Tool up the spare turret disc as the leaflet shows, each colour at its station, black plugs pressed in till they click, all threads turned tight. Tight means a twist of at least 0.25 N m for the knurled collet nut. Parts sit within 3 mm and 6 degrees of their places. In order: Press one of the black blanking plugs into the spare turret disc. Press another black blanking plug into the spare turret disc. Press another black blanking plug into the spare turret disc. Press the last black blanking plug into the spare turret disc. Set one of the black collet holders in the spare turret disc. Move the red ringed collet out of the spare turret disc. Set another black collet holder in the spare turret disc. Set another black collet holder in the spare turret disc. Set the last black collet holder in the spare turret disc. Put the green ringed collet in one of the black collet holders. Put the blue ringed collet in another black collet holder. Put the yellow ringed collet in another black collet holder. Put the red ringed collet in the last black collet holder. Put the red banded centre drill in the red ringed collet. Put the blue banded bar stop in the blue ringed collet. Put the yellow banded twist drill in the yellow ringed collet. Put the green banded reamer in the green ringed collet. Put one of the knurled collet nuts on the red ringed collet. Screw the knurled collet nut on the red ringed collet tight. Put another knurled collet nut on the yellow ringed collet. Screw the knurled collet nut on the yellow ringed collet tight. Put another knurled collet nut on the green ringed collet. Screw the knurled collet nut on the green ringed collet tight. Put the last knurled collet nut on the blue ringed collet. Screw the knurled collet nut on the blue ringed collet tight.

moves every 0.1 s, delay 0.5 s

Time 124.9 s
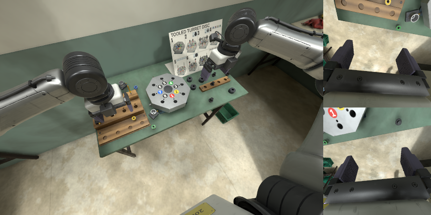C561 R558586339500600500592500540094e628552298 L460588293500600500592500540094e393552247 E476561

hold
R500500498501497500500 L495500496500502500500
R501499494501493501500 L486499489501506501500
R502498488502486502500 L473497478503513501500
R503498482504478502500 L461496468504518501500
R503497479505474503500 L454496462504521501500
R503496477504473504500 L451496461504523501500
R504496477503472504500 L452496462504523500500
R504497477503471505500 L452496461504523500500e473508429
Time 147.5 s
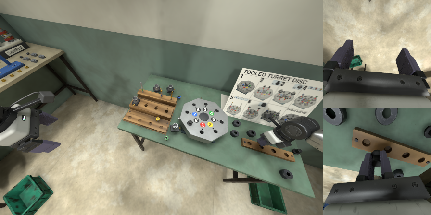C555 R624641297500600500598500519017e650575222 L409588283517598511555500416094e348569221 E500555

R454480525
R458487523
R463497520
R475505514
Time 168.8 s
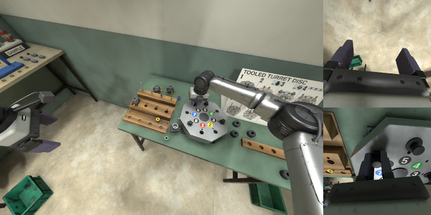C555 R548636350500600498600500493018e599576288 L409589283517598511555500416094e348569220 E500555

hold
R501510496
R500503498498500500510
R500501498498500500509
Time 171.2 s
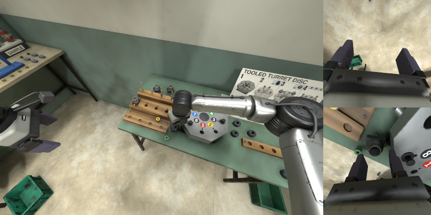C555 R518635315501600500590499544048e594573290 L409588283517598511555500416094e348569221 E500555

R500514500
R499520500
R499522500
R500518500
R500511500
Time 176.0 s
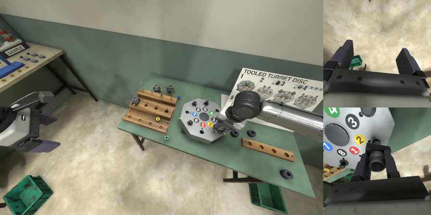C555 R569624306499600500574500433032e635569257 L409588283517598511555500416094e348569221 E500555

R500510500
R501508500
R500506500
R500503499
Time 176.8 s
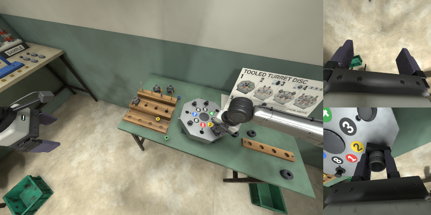C555 R569632306499600500575501433032e634572258 L409588283517598511555500416094e348569221 E500555

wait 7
R500500500500500500510
R500500500500500500509
hold
hold
R500498500
R500491499
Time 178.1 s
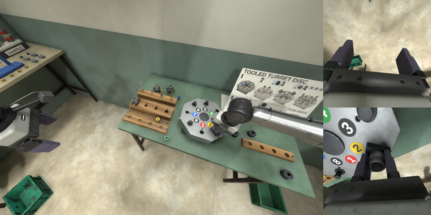C555 R569633306499600500575501434032e634572258 L409588283517598511555500416094e348569221 E500555

R499482499500499501500
R495471502499496501500
R490464506499491500493
R482470512498482501500
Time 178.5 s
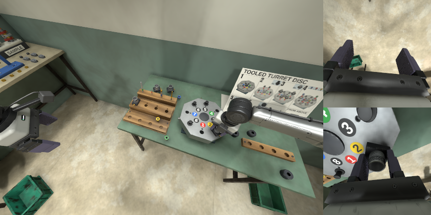C555 R569633306499600500575501433041e634572258 L409588283517598511555500416094e348569221 E500555

R474482516497474501500
R469495518497469501500e474494530
R468504519497468501500
R469509520497468501500
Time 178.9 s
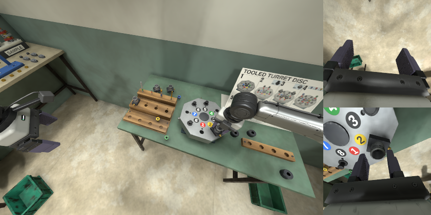C555 R567621307498600499579501439034e633568259 L409588283517598511555500416094e348569221 E500555

R469511519497468501500
R469511519497467500500
R470512519497467499500
R470512520497468499500e464503523
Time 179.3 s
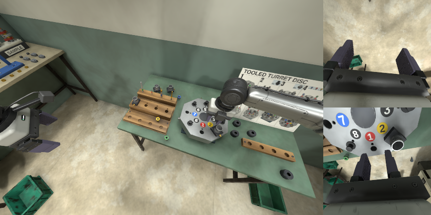C555 R555617314499600494598500478034e623565271 L409588283517598511555500416094e348569221 E500555

R470512519497468499500e463503521
R471512519498467498500e462505519
R472515519498467498500e460507518
R474519519498468498500
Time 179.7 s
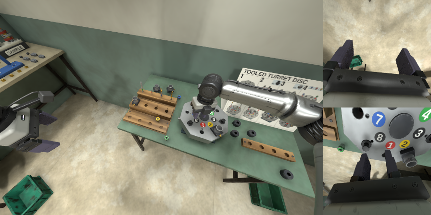C555 R541622322503599489596500527034e608569283 L409588283517598511555500416094e348569221 E500555

R477522517498469498500
R483528514499471497500
R490530510500476498500
R497526505500486499500
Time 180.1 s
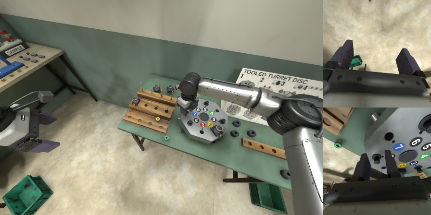C555 R528628331511599488572500569034e590571292 L409588283517598511555500416094e348569221 E500555

R501518502500494499500
R501508501
hold
hold
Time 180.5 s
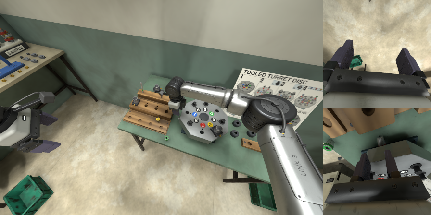C555 R520640337519598492537500593034e578578295 L409589283517598511555500416094e348569221 E500555

hold
R501506500
R501512499
R501518499e498507500
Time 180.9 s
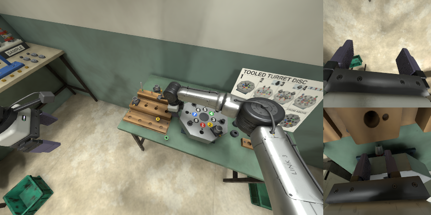C555 R520645338520598493532500595034e576580295 L409589283517598511555500416094e348569221 E500555

R501521500e497508500
R502521500
R503519499
R503516499
R503512499
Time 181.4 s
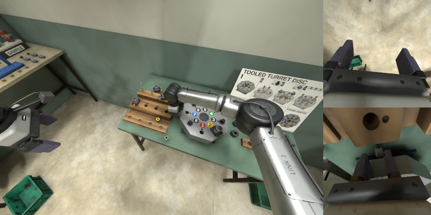C555 R521648337520598493533500595034e576582295 L409589283517598511555500416094e348569221 E500555

R503507499
R504504499
R503502499
R502501499
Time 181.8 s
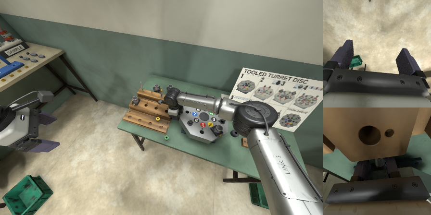C555 R522656337520598493533500595034e575586295 L409588283517598511555500416094e348569221 E500555

hold
hold
R500500500500500500467
hold
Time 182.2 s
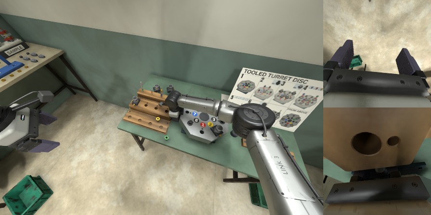C555 R523659337520598493533500595034e576587294 L409588283517598511555500416094e348569221 E500555

hold
hold
hold
hold
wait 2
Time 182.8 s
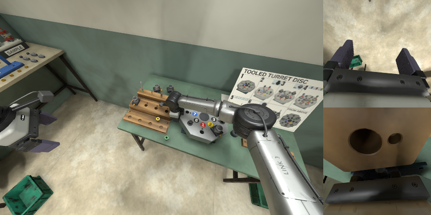C555 R523659336520598493532500595034e577587294 L409588283517598511555500416094e348569221 E500555

hold
hold
R499499501
R498497501
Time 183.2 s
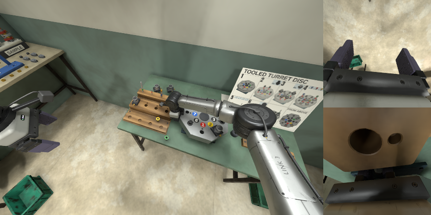C555 R523659336520598493532500595021e577587294 L409588283517598511555500416094e348569221 E500555

R496495500
R495494498
R495495494
R494497488
R493498482
R492499479
R491499478e502497500
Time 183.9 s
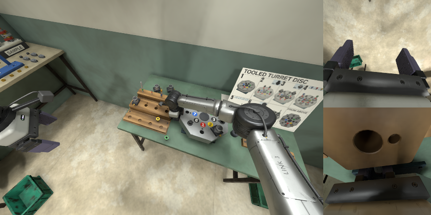C555 R522658336520598493532500595021e576586295 L409588283517598511555500416094e348569221 E500555

R490499479e501495500
R488495481
R488489482
R490477483
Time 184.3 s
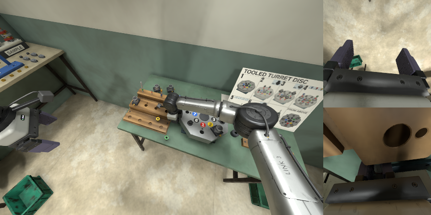C555 R519657329520598493532500595021e577586294 L409588283517598511555500416094e348569221 E500555

R495466485
R506457487500497500500
R517454486499493500500
R531460481499489500500e536472489 Le500500500
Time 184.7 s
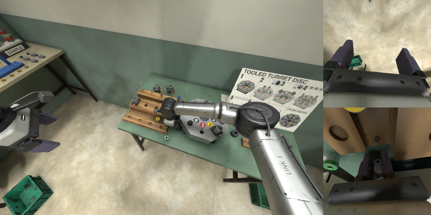C555 R514655321520598493532500595021e577584295 L409588283517598511555500416094e348569221 E500555

R542469476500486500500
R550480473500484500500
R554489471499483499500
R555496469499483499500
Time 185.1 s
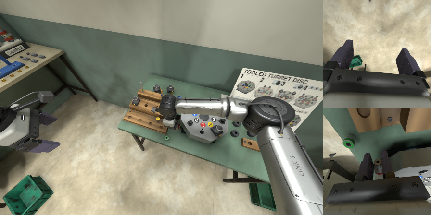C555 R516637314520598494528500596021e584575294 L409588283517598511555500416094e348569221 E500555

R554499470499483500500e554496461
R555503470499483500500e551499456
R554508471500483499500e549503452
R551517475500483499500
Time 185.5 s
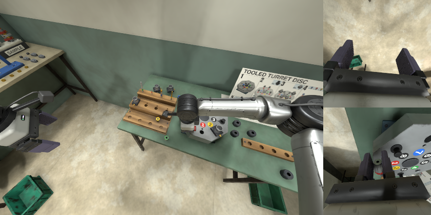C555 R537628303521598499505500600021e605568284 L409588283518598511555500416094e348569221 E500555

R545527480500483500500
R533535485500486500500
R520538489500489500500
R509539492500493499500
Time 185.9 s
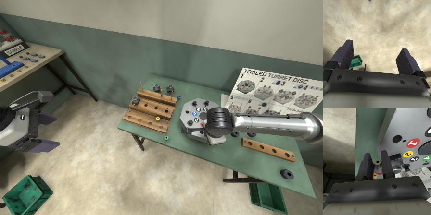C555 R560629290521598504480500598021e628567266 L409588283518598511555500416094e348568221 E500555

R502536495500497499500
R499528497500499500500
R499519498
R500509499
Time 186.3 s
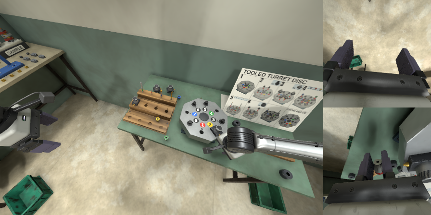C555 R575644283519598509459500591021e639575250 L409589283517598511555500416094e348569221 E500555

hold
hold
R500503500
R500506500e499499503
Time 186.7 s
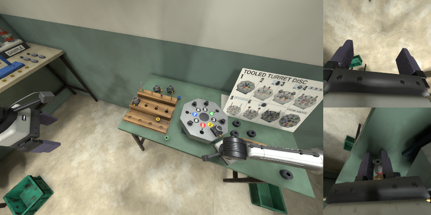C555 R576656281519598509456500590021e638581251 L409589283517598511555500416094e348569221 E500555

R500507500
R500505501
hold
hold
hold
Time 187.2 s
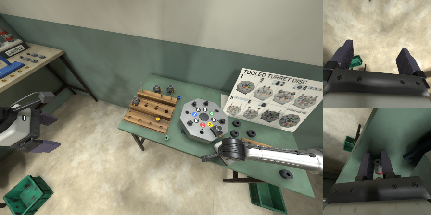C555 R576658281519598509456500590021e638581252 L409589283517598511555500416094e348569221 E500555

R500500500500500500511
hold
hold
hold
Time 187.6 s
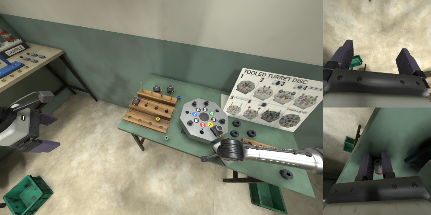C555 R576660281519598509456500590021e637581252 L409588283517598511555500416094e348569221 E500555

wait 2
R500496500
R501489500
R504478500499505501529
R507466498499512502500
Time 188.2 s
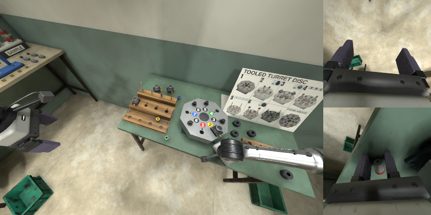C555 R576660281519598509456500590032e637582252 L409588283517598511555500416094e348569221 E500555

R512458497499519503500
R517456495499525504500
R519455495499529504500
R520454495500531505500
R519455494500532505500
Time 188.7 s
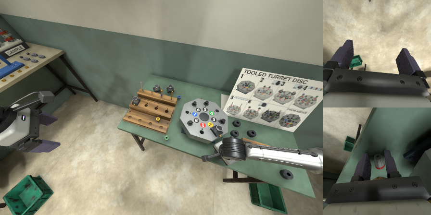C555 R577653281519598507461501592033e640578248 L409588283517598511555500416094e348569221 E500555

R519455493501532505500
R519454494501531504500
R519454494502531504500
R519456495502530504500
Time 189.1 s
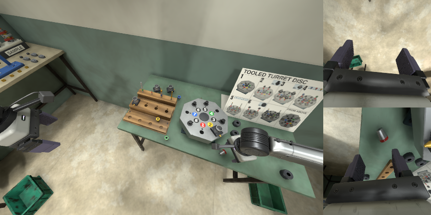C555 R584633279514599500498500600061e646572235 L409588283517598511555500416094e348569220 E500555

R519460496502529504500
R517469497502524503500
R513481497502517501500
R507492498501509500500
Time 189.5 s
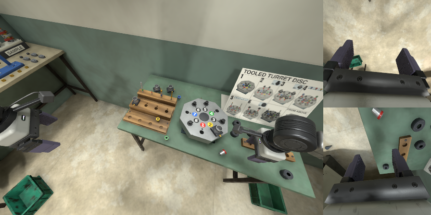C555 R592613277506600497544500590061e650570221 L409588283517598511555500416094e348569221 E500555

hold
hold
R500500501500500500500
hold
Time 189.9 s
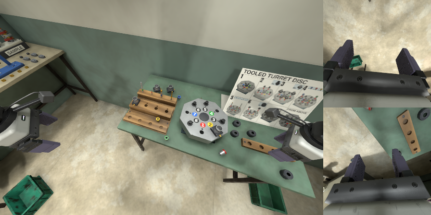C555 R600598275500600500575500566061e651570213 L409588283517598511555500416094e348569221 E500555

B500500498
B500500491
B500500481
B500500470
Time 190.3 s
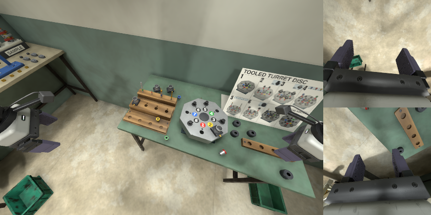C555 R601596275500600500578500562061e651570213 L409588283517598511555500416094e348569221 E500555

B500500461
B500500452
B500500444
B500500437
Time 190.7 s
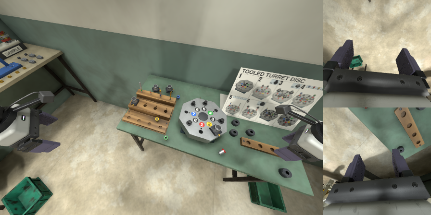C555 R602597273500600500579500561061e651570210 L411588284518598511553500415094e349569223 E500555

B500500431
B500500427
B500500424
B500499421
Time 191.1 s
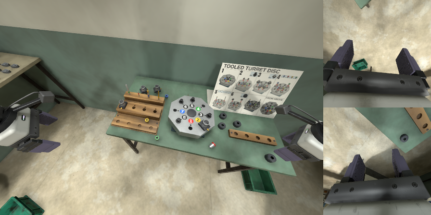C556 R606595270500600500582500557061e652569205 L415587290518598510549500413094e351568232 E500555

B500499420
B500500420
B500500422
B500500425
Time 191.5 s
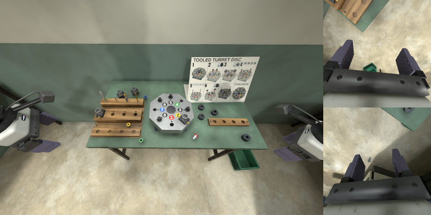C555 R609593268500600500581500558061e655566204 L418585287518598510550500413094e353565229 E500555

B500500430
B500500435
B500500441
B500500449
